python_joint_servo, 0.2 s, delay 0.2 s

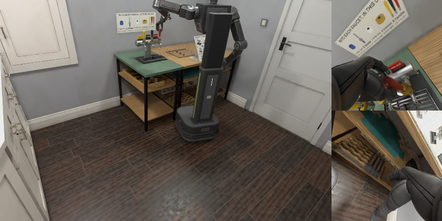R joints -39 13 0 83 1 -11 -2, 164 -299 660, -7 -19 -98, 99 13 -10, 81, tips 13 -10 103, 18 89 104, 3 90 105, -11 90 102, -24 88 86. L joints 109 55 -128 99 57 -61 91, 576 342 1083, 0 0 -100, -84 -54 1, 38, tips 12 -14 104, 20 -64 105, 5 -64 105, -8 -34 55, -18 -33 50. Torso joints 865. Base. Camera -1683 953 1515, 80 -26 -55, -28 -96 5
right.servo_j([-0.689, 0.220, 0.001, 1.443, 0.018, -0.193, -0.029])
right.gripper.move(0.081)
right.move_thumb(0.013, -0.010, 0.103)
right.move_index(0.018, 0.089, 0.104)
right.move_middle(0.003, 0.090, 0.105)
right.move_ring(-0.011, 0.090, 0.102)
right.move_little(-0.024, 0.088, 0.086)
left.servo_j([1.908, 0.957, -2.237, 1.735, 1.001, -1.061, 1.584])
left.gripper.move(0.038)
left.move_thumb(0.012, -0.014, 0.104)
left.move_index(0.020, -0.064, 0.105)
left.move_middle(0.005, -0.064, 0.105)
left.move_ring(-0.008, -0.034, 0.055)
left.move_little(-0.018, -0.033, 0.050)
torso.move(0.865)
base.move(0.000, 0.000, 0.000)

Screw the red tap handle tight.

left.servo_j([1.910, 0.969, -2.239, 1.754, 0.983, -1.069, 1.594])
left.gripper.move(0.024)
left.move_thumb(0.012, -0.021, 0.104)
left.move_index(0.020, -0.057, 0.105)
left.move_middle(0.005, -0.057, 0.105)
